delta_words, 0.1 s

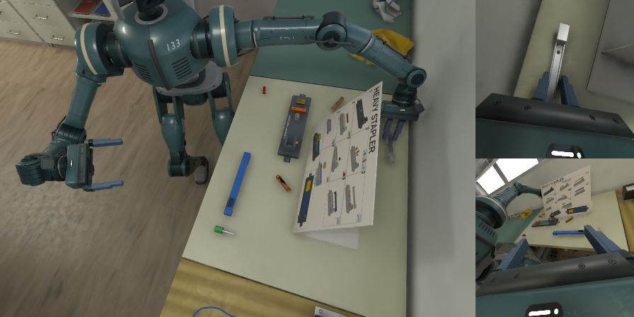R -395 589 327, 96 20 18, 15 16 -98, 110. L 452 834 508, -11 85 -51, -98 0 21, 22. Base. Camera 851, -10 88 47, 99 11 0

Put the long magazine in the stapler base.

R right 0 L left 1 down 1 away 1 tipaway 0 close 14 B500500500
